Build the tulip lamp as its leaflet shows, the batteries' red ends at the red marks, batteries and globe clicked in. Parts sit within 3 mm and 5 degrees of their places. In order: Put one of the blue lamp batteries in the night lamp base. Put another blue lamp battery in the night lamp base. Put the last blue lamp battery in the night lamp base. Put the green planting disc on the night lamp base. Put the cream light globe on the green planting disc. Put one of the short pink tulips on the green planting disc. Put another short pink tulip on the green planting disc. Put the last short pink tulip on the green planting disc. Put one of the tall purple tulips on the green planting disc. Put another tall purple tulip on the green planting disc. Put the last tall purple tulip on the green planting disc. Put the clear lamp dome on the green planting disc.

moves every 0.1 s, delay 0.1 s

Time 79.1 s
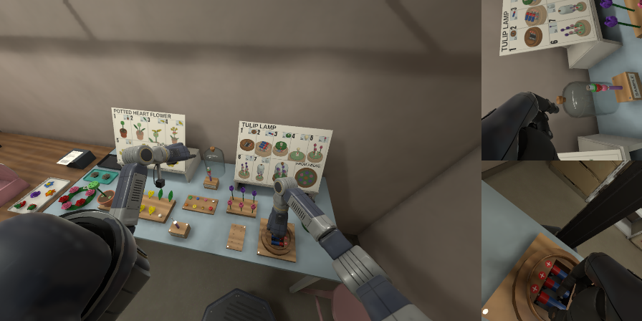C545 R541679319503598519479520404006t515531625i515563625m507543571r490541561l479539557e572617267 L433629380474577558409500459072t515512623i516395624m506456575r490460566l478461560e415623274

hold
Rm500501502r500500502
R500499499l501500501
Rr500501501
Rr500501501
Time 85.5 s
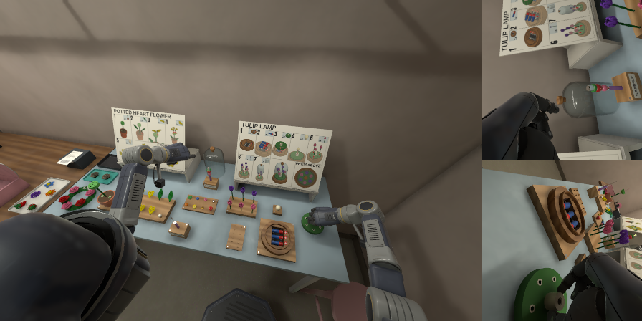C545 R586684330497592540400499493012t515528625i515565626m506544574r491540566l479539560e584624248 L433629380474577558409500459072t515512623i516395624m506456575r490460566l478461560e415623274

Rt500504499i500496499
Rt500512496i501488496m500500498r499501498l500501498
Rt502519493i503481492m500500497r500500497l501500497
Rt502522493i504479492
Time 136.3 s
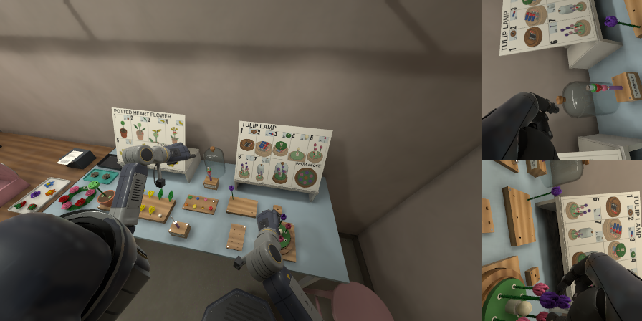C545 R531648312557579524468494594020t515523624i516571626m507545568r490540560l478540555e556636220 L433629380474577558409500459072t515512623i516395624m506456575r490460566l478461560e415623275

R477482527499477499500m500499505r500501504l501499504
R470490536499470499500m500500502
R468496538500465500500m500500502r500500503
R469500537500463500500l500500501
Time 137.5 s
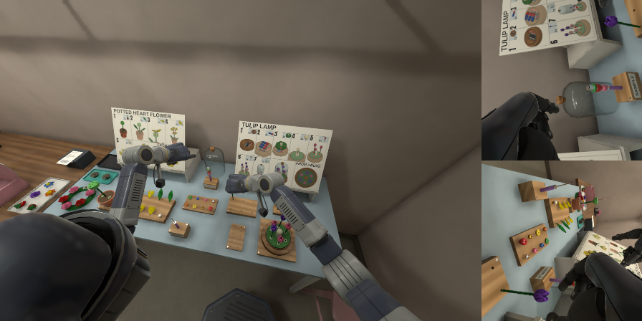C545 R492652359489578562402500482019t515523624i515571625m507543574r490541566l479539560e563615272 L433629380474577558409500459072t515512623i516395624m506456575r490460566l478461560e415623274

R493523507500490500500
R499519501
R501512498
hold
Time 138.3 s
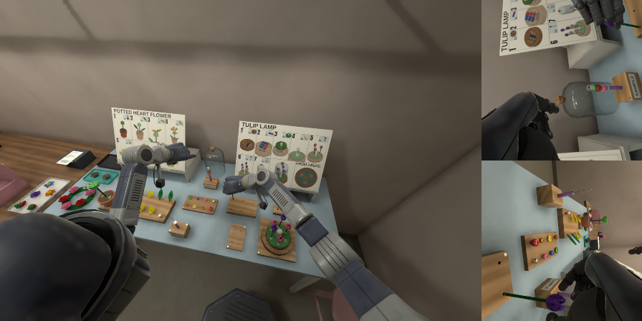C545 R489662362482578560404500471018t515524624i515571625m507543574r490541566l479539560e558613275 L433629380474577558409500459072t515512623i516395624m506456575r490460566l478461560e415623274

hold
Rt500504500i500496500
Rt500504500i500496500
Ri500496500
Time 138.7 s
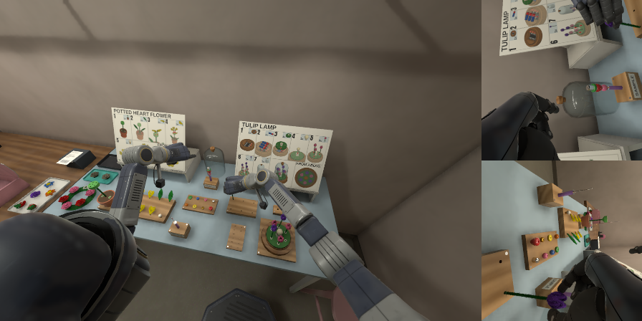C545 R489662363482578560404500471011t515529624i515566625m507543574r490541566l479539560e558613275 L433629380474577558409500459072t515512623i516395624m506456575r490460566l478461560e415623274

Rt500499500i500498500
Rt500503499i501497499m499500499
R501498499t500508498i501493498m500500497r500500497l500500498
R501495499501500501500l501500497
R500486499t501509498i501493499m500500497
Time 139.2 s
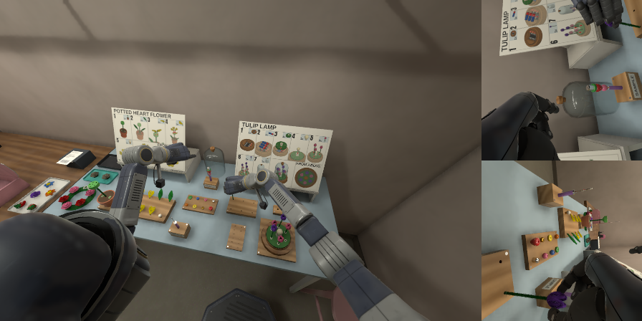C545 R489662363481578560404500471009t515530624i515565625m506544572r490541565l479539559e558613275 L433629380474577558409500459072t515512623i516395624m506456575r490460566l478461560e415623274

R501477498i501493498m500500497r500500497l501501497
R505466494i501492498m500500497
R510458490t501509498i501491498m500500497r500500497l500500498
R515454485i501491498m500500497r499500497l500500498
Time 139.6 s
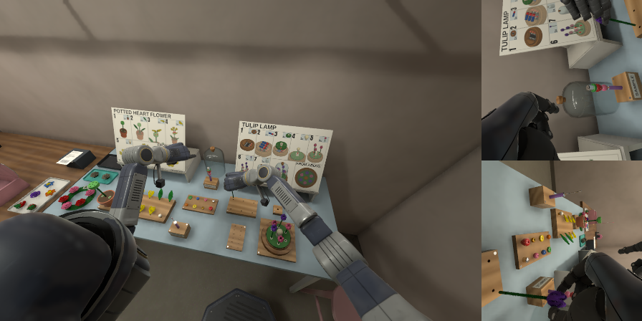C545 R490650361481577561404499471008t515531624i515564625m507544569r491541561l479540555e563613274 L433629380474577558409500459072t515512623i516395624m506456575r490460566l478461560e415623274

R519454480500500501500t501511497i502490497m500500497l500500498
R523457477i502489497m500500497r500501497l500501498
R526459476m500500497l500501498e522501491
R528462473500500501500r500501498e522501489
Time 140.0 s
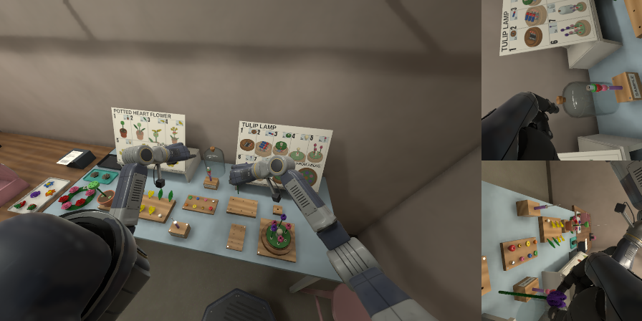C545 R499631353480577561404499471008t516531624i516564625m507544565r490541558l479540553e572614270 L433629380474577558409500459072t515512623i516395624m506456575r490460566l478461560e415623274

R531466471e520504486
R533471469500500501500m500501499r499501499l500501499e519506483
R535476467
R537483464500500501500
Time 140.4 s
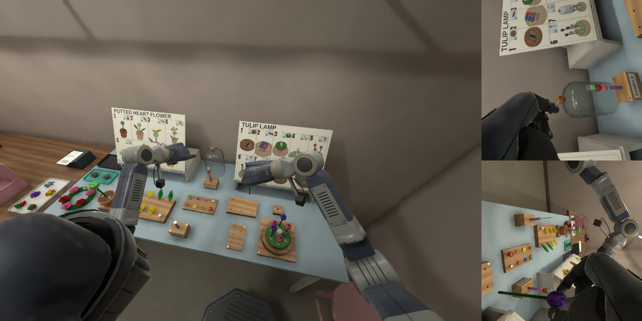C545 R512617340479576562404497471008t516531624i516564625m507544563r490542556l478541551e581617262 L433629380474577558409500459072t515512623i516395624m506456575r490460566l478461560e415623274

R538491463
R539501463
R538511464501499500500
R536521466501499501500
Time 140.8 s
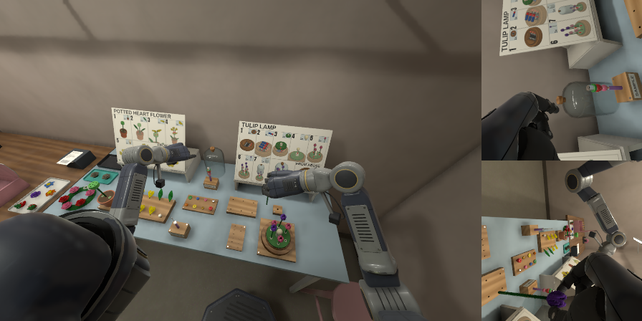C545 R529614325479575562404497471008t516531624i516564625m507545563r490542556l478542551e583625246 L433629380474577558409500459072t515512623i516395624m506456575r490460566l478461560e415623274

R533528469500500501500
R529536472
R524542476
R517545482500499501500
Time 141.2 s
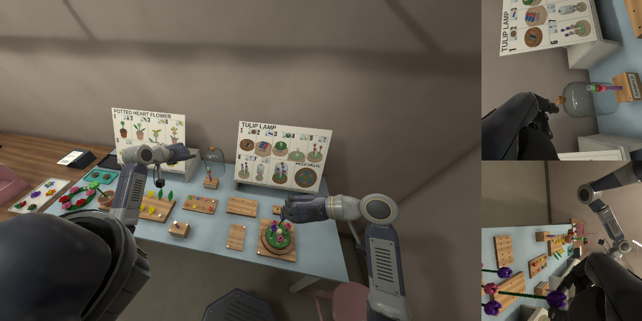C545 R542628312478574563404496471008t516531624i516564625m507545563r490542556l478542551e570633228 L433629380474577558409500459072t515512623i516395624m506456575r490460566l478461560e415623275

R512546487
R507539492
R504529496
R502516498
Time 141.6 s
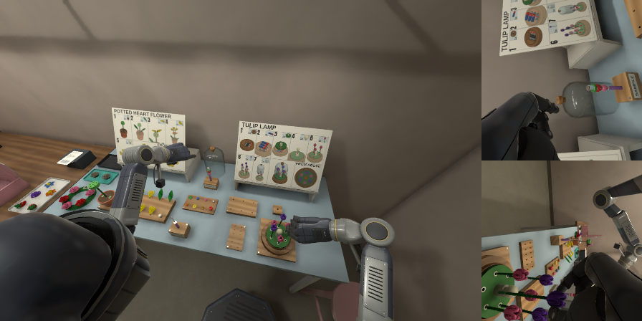C545 R547646307476574563405495471008t516531624i516564625m507545563r490542556l478542551e559636221 L433629380474577558409500459072t515512623i516395624m506456575r490460566l478461560e415623275

hold
hold
hold
R500501498
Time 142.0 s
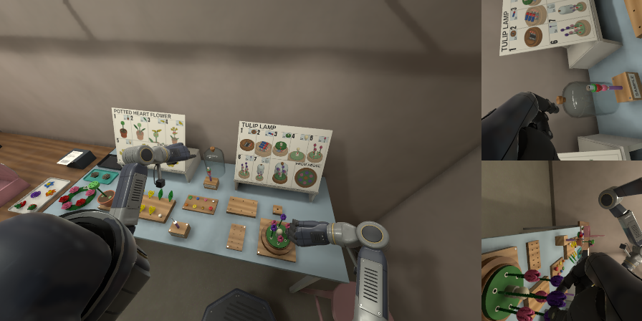C545 R547648307477574563405495471008t516531624i516564625m507545563r490542556l478542551e558636220 L433629380474577558409500459072t515512623i516395624m506456575r490460566l478461560e415623275

R501502497
R501503497
R501503498
R500504499
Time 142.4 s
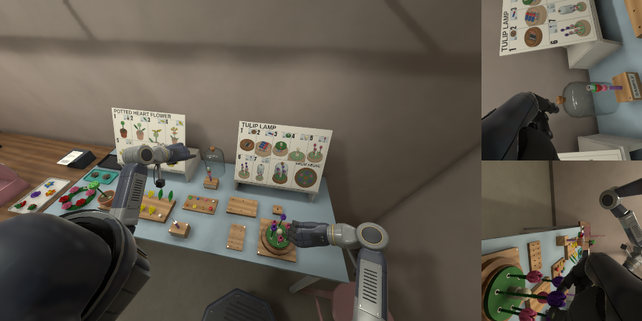C545 R547650307477574563405495471008t516531624i516564625m507545563r490542556l478542551e557636220 L433629380474577558409500459072t515512623i516395624m506456575r490460566l478461560e415623275

R500506499
hold
Rt502511497i501489497r500501499
hold
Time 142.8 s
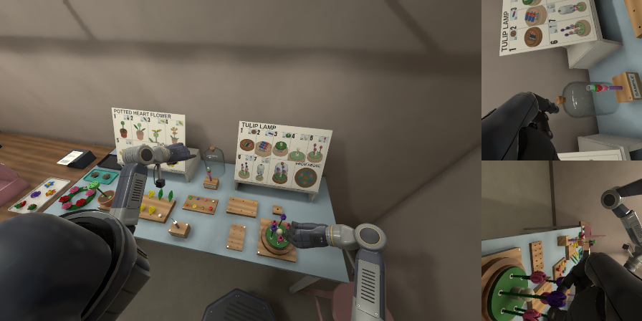C545 R547651307477574563405495471008t516531624i516564625m507545563r490542556l478542551e557636219 L433629380474577558409500459072t515512623i516395624m506456575r490460566l478461560e415623275

hold
R502505501499500500500t501505499i501495499 L504488502500502500500t500492501i499508501
R504509503497500501500t499500500i501500500r500499500 L509478508500505500500t500488501i499511501
R503507502t499498500i500501500 L518479518500509500500t500488501i500512501
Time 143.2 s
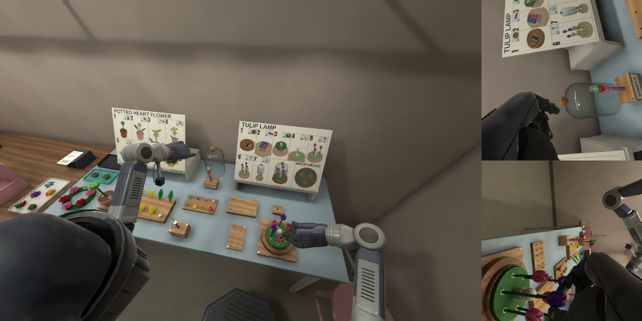C545 R548654308476575561405494471009t516530624i516565625m507545563r490543556l478542551e558636220 L435625382476577559408500462061t515505624i515402625m506456575r490460566l478461560e413620279

Rt499497500i500503500 L526485527500511500500t500488500i500513500
Rt500496500i500504500 L530493532500513500500t500487500i500513500
R501498499t500492500i500508500m500499503r500499502l500499501 L531501533500515500500t500498500i500502500
R501489499t500484500i500515500m500500506r500499503l501497503 L531508533500516500500t500488500i500511500m500500498r500499498l500500499
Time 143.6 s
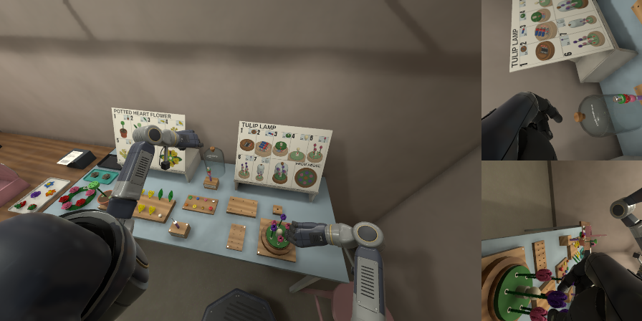C545 R548654308476576561405494471016t515526624i516570625m507545564r490541556l478541551e559636220 L448622395488578561402500481041t515492624i515416625m506456575r490460566l478461560e412611294

R502478498500502500500t500484500i500514500m500500506r500499507l501498505 L530513533501515500500t500497500i500503500m500500499r500499500l501500500
R508468498499506499500m500500506 L526518531501513500500i500504500
R515462498499511498500m500499505 L521522527500512500500t500496500i500505500
R522464497499515498500m500499504r500500502l500500502 L513522519501508500500t500499500i500499500m500500501
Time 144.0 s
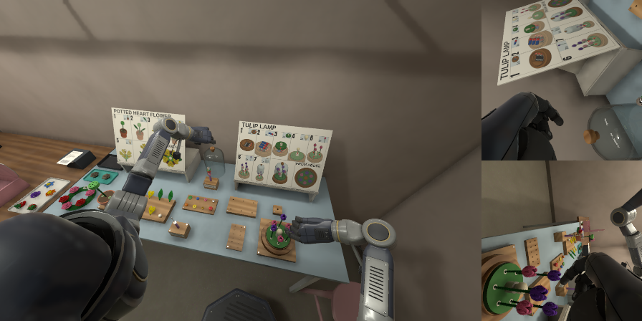C545 R552641307483577562402495480038t515510625i516583625m507544571r490540563l479539556e562635222 L460630410501578562400500502035t515488624i515420625m506456574r490459566l479461560e420604308

R528468496499517499500r500500502 L506519511501505500500i500499500
R531473496499518499500r500500502l500500502e515498502 L502510503
R532477497498518499500i499501500m500500501r500500502e516498502
R534480497498518498500l500500502 L500500498
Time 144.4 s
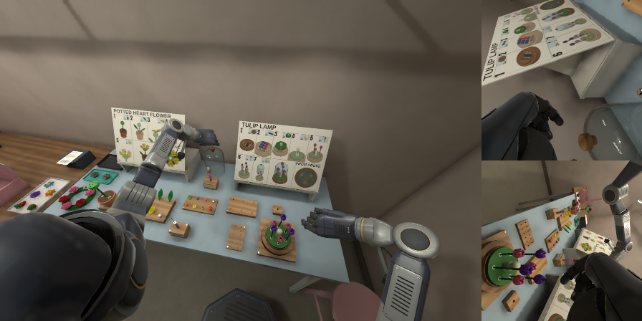C545 R566629306502578562400497507039t515510624i516584625m507543574r490540565l478539558e567634223 L462635413504578563400500506034t515487624i515419625m506456574r490459566l479461560e423603311

R536483497498518498500r500500501 L500500499
R538490498499517499500
R538497498499515499500
R528507498499511499500l501500500
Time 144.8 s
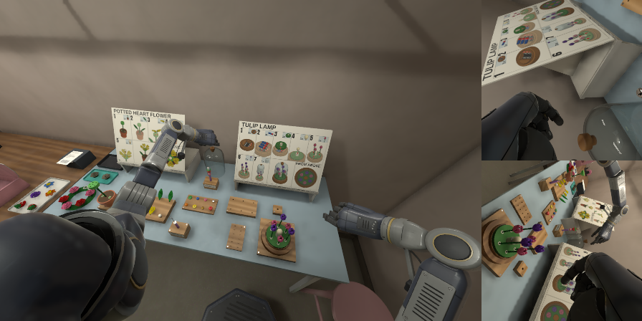C545 R583624305518580557405499532039t515510624i515584625m507543574r490540566l478539559e572633224 L462635413504578563400500506034t515487624i515419625m506456574r490459566l479461560e423603311

R515514498499507499500
R506511498
R501504498500501500500
hold
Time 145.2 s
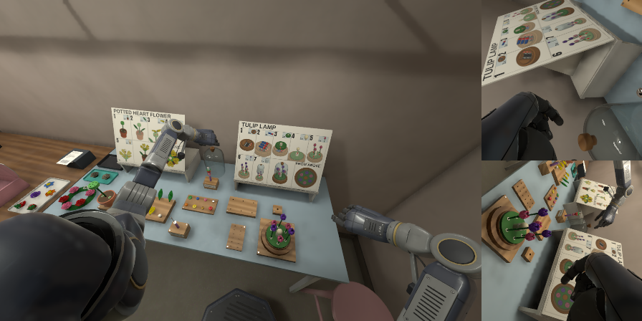C545 R587628305522580555408500538039t515510624i515584625m507543574r490540566l479539559e569634222 L462635413503578563400500506034t515487624i515419625m506456574r490459566l479461560e423603311

hold
L501510503t500496500i500504500
R500499499 L502520507t500495500i500505500
L502522508i500505500
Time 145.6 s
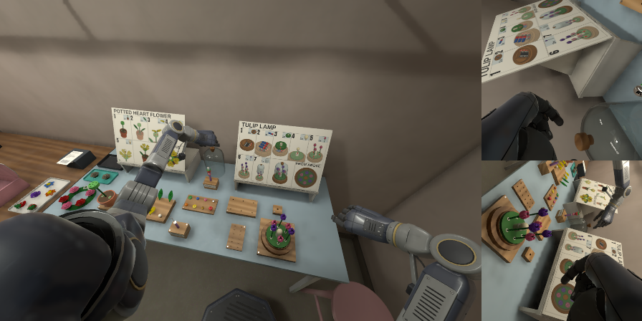C545 R587628305523580555408500538039t515510624i515584625m507543574r490540566l479539559e568634223 L462640415504578563400500506030t515484624i515422625m506456574r490459566l479461560e425603312

L501518506500500499500t500496500i500505500
L501510503t500496500i500505500
L500503500t500496500i500505500
Lt500496500i500505500
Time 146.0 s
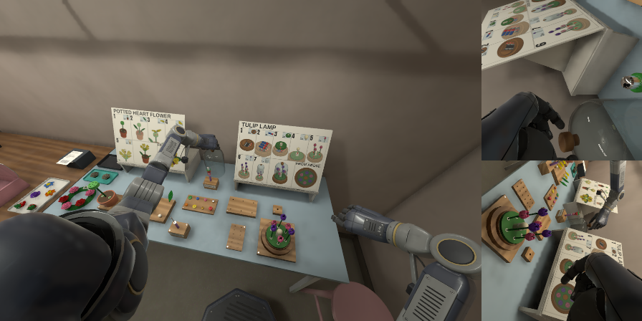C545 R587628305522580555408500538039t515510624i515584625m507543574r490540566l479539559e568634222 L462645417504578563400500506023t515480624i515427625m506456574r490459566l479461560e428602313

Lt500496500i500505500
Lt500496500i500505500
Lt500495500i500505500
Lt500495500i500505500
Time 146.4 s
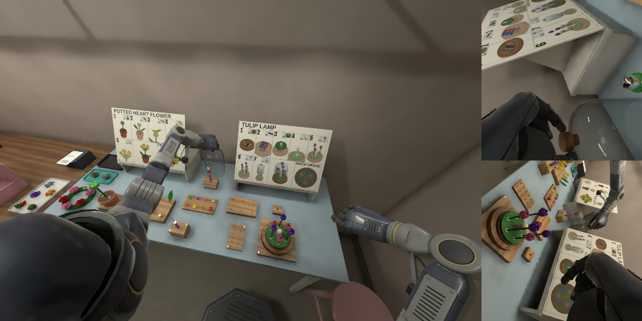C545 R587628305522580555408500538039t515510624i515584625m507543574r490540566l479539559e568634222 L462645417504578563400500506016t515475625i515433626m506456574r490459566l479461560e428602314

Lt500498500i500505500
Lt500501500i500506500
Lt500498499i500502499
Lt500492498i500506498m500500499r500500499l500500499
Lt501489498i501507498m500500497r500500497l500500497
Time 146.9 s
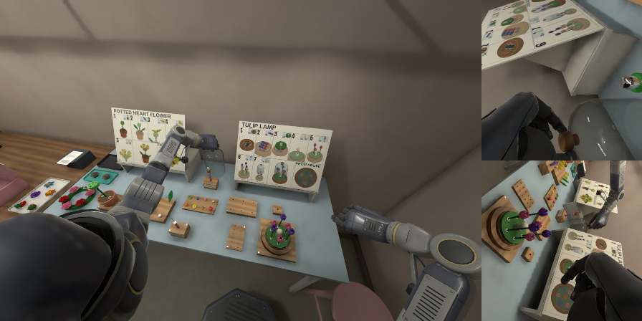C545 R587628305522580555408500538039t515510624i515584625m507543574r490540566l479539559e568634222 L462645417504578563400500506012t515474624i515437625m506456574r490459566l479461560e428602314

Li501507498
L500498498m500500497r500500497
L501497498i501508498m500500497r500500497l501499497e498496502
L501494499t500491498m500500497
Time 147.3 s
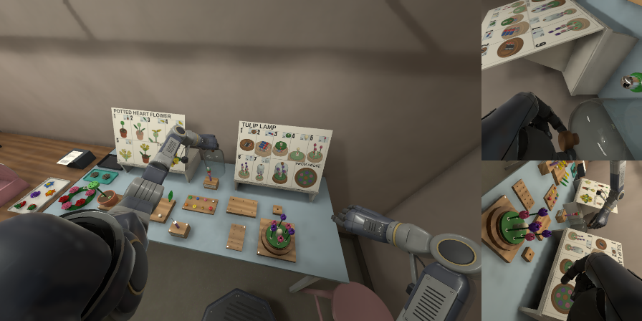C545 R587628305522580555408500538039t515510624i515584625m507543574r490540566l479539559e568634222 L462645417504578562400501506011t516472624i515437625m506456571r490460562l479461556e428602313

L500485499m500500497r500500497
L500475498t500489497i502510497m500500497r500500497l500500498
L500463498t500488497i502512496m500500497l500500498
L501454498t500486496i502513495m500500497r500499497l500500498
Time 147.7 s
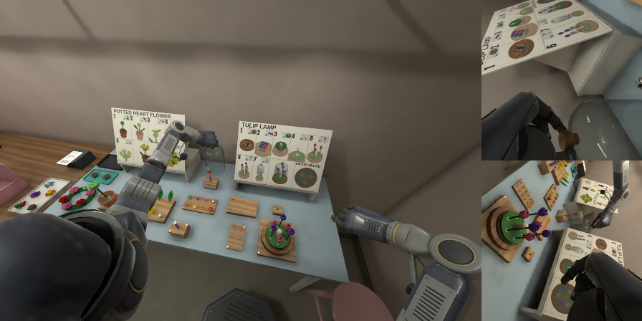C545 R587629305523580555408500538039t515510624i515584625m507543574r490540566l479539559e568634222 L462635417504578563400500506011t516472624i516437626m506456567r490460559l479460553e425600314

L502449498i502514495m500500497l500499498
L501448498m500500497e491479508
L500448498r500499499
L501452497m500499498l500499499
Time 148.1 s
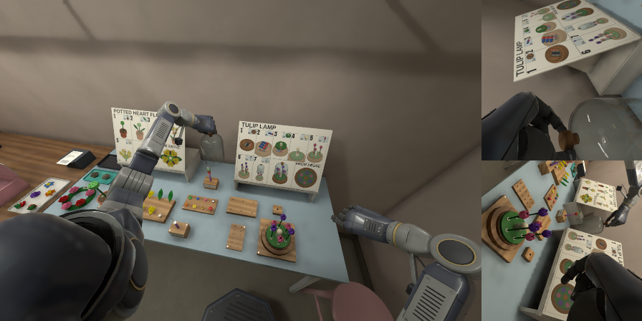C545 R587628305522580555408500538039t515510624i515584625m507543574r490540566l479539559e568634222 L463613417504578563400500506010t515472624i516437625m506456564r490459557l479459551e421591317

L501470497
L500489498r499499499
L500498499
L501499499
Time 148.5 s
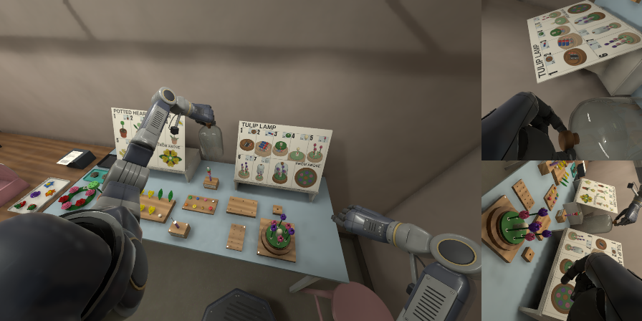C545 R587628305522580555408500538039t515510624i515584625m507543574r490540566l479539559e569634222 L463606416504578562400500506011t515472624i516437625m506455562r490457556l478458551e421588318

hold
hold
L501479490
L502461480
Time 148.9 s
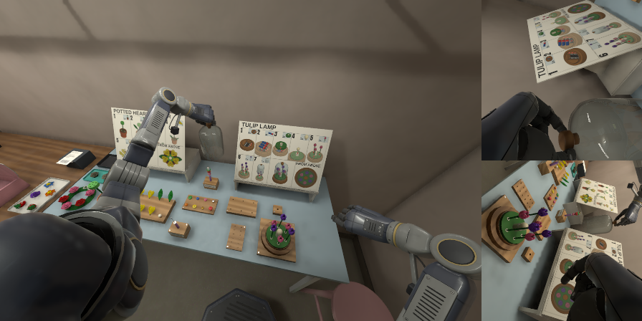C545 R587628305523580555408500538039t515510624i515584625m507543574r490540566l479539559e569634222 L463603415504578562400501506011t515472624i516437625m506455562r490457556l478458551e420587317

L502466465e482500489
L503483453e479513480
L505494447e481521476
L507499447e486523475
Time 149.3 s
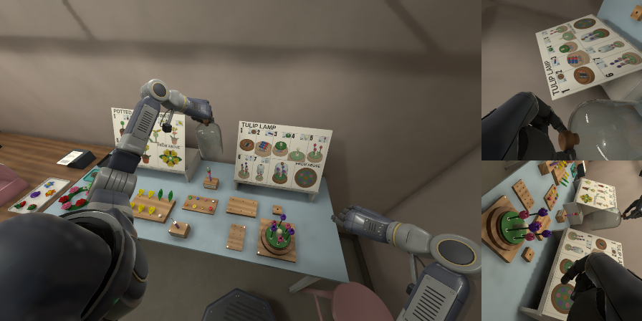C545 R587628305523580555408500538039t515510624i515584625m507543574r490540566l479539559e569634222 L464593397504577563400500506011t515472624i516437625m506455562r490457556l478458551e411592310

L513502449e491521478
L520502451e495519481
L527502453e500516487
L533502456e503513492
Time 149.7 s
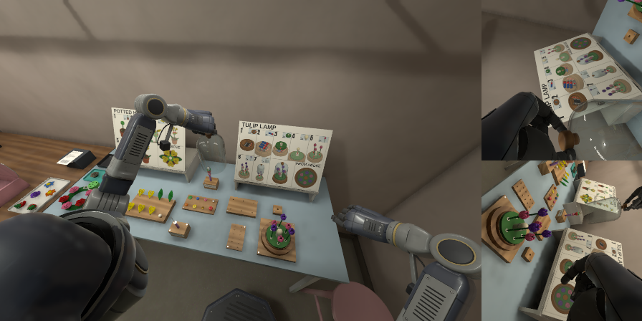C545 R587628305523580555408500538039t515510624i515584625m507543574r490540566l479539559e569634223 L472594376504578563400500506011t515472624i516437625m506455562r490457556l478458551e409601301

L537502460
L539502463
L540502464
L540502464500501500500
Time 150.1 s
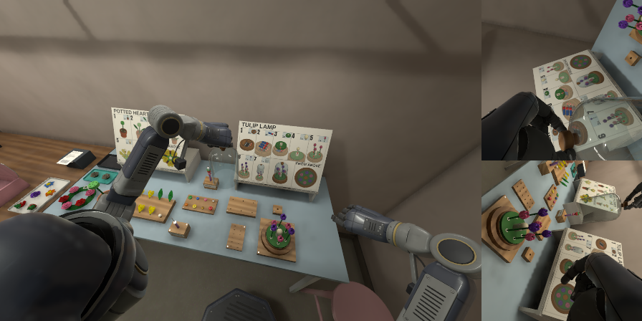C545 R587628305522580555408500538039t515510624i515584625m507543574r490540566l479539559e569634223 L488596359504578563400500506011t515472624i516437625m506455562r490457556l478458551e412605301

L539502464
L539502464e516498514
L540502464
L540502464t502486496
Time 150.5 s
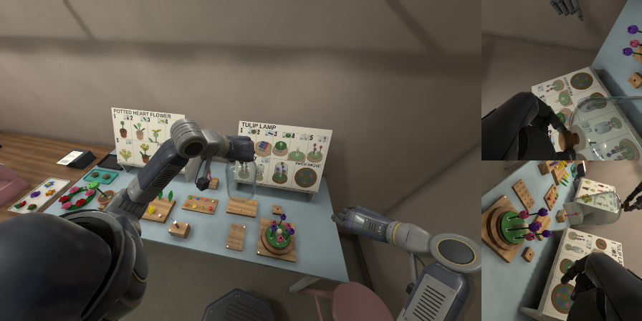C545 R587628305523580555408500538039t515510624i515584625m507543574r490540566l479539559e569634223 L506597344504578563400500507011t515472624i516437625m506455562r490457556l478458551e420605307

L539502464
L539502464
L539502464
L539502464
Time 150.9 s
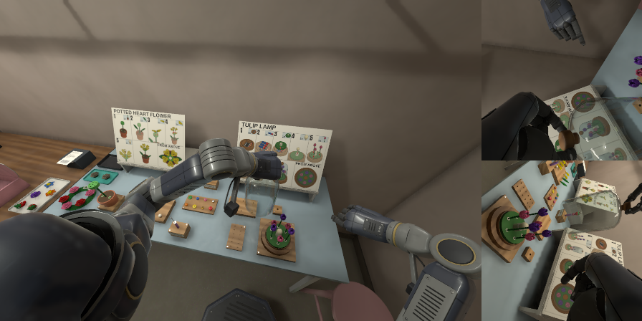C545 R587628305523580555408500538039t515510624i515584625m507543574r490540566l479539559e568634223 L523599328504578563400500507011t516472624i516437625m506455562r490457556l478458551e436602316

L537501465e545489516
L534501468e543489512
L526501475e536492506
L518501482
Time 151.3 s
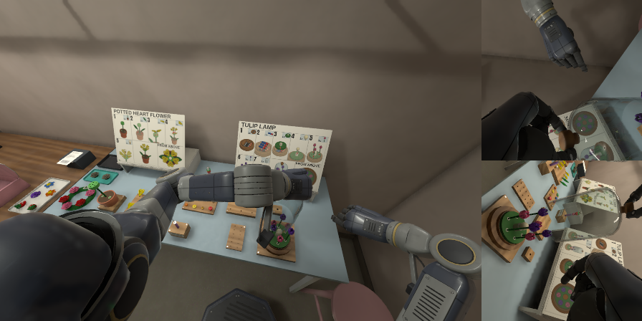C545 R587629305522580555408500538039t515510624i515584625m507543574r490540566l479539559e568634223 L538600315504578563400500507011t517472624i516437625m506455562r490457556l478458551e454598321

L508500490
L501499496
hold
Lt499486496
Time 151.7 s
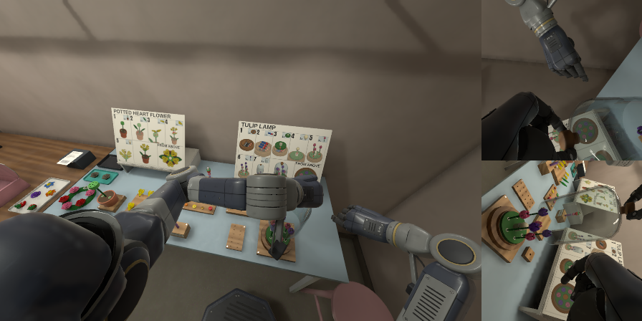C545 R587629305522580555408500538039t515510624i515584625m507543574r490540566l479539559e568634223 L540600313504578563400500507011t517472624i516437625m506455562r490457556l478458551e458598321

hold
hold
L499499499
L498499499
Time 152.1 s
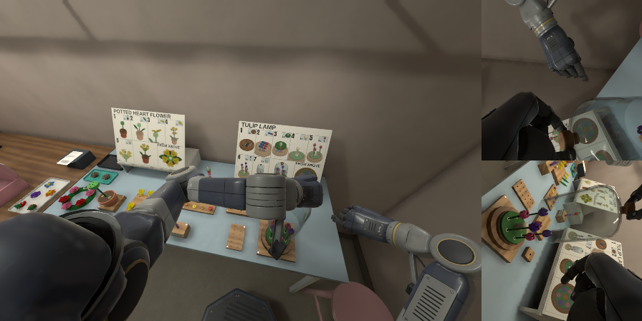C545 R587629305522580555408500538039t515510624i515584625m507543574r490540566l479539559e568634223 L540600313504578563400500507011t516472624i516437625m506455562r490457556l478458551e458598321

hold
L498499499
hold
hold
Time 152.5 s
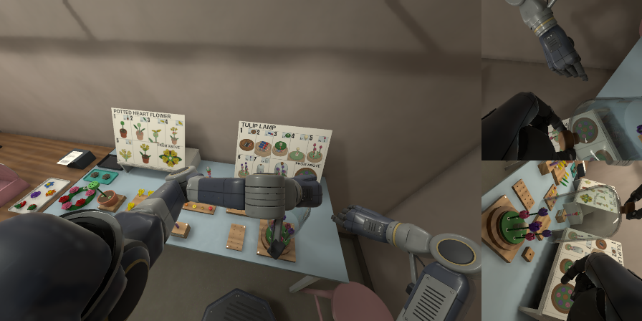C545 R587629305522580555408500538039t515510624i515584625m507543574r490540566l479539559e568634223 L540600313504578563400500507011t516472624i516437625m506455562r490457556l478458551e458598321

L499509500
L500519500
L499525500
L498529499500500499500
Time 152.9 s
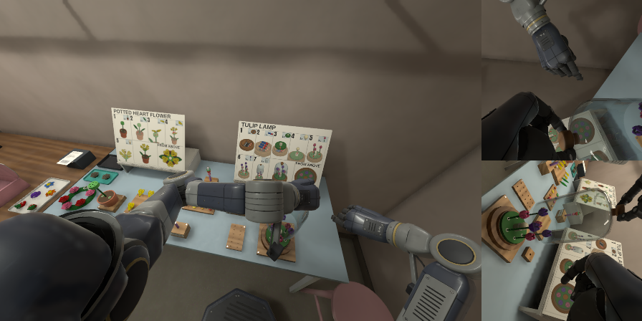C545 R587629305522580555408500538039t515510624i515584625m507543574r490540566l479539559e568634223 L540607313504578563400500507011t516472624i516437625m506455562r490457556l478458551e454603318

L499533499e481518486
L499534499e482516486
L499535499e482516485
L499534498e484514485
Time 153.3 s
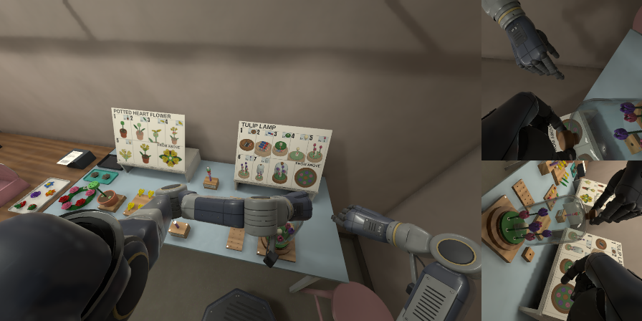C545 R587628305522580555408500538039t515510624i515584625m507543574r490540566l479539559e568634223 L540623313505578563400501507011t516472624i516437625m506455562r490457556l478458551e446611312

L499528498
L499521499
L499515499
L499511499
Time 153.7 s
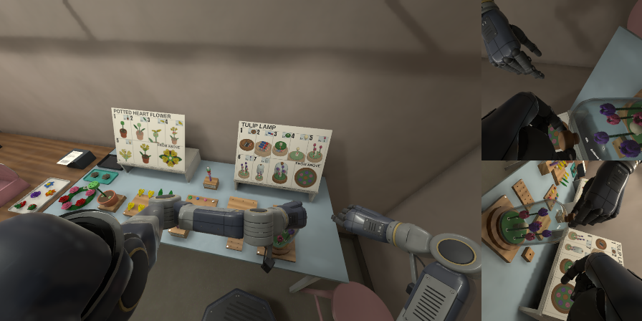C545 R587628305522580555408500538039t515510624i515584625m507543574r490540566l479539559e568634223 L540633313505578563400501507011t515472624i516437625m506455562r490457556l478458551e441615307

L499505499
hold
L499499499
hold
